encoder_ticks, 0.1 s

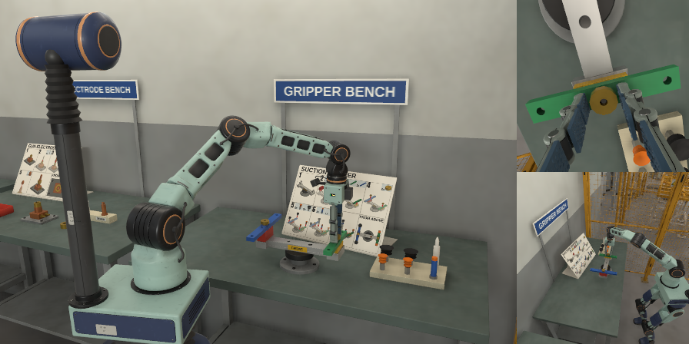R joints 18 58 -49 67 44 72 37, 500 -419 990, 3 0 -100, 98 -22 3, 38. Torso joints 404. Base. Camera -952 -464 1581, 95 20 -25, 20 -98 -3
2248,2708,1486,2809,2550,2867,2475,38,404,0,0,2048

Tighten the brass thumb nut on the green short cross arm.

2269,2686,1540,2811,2500,2845,2188,38,403,0,0,2048
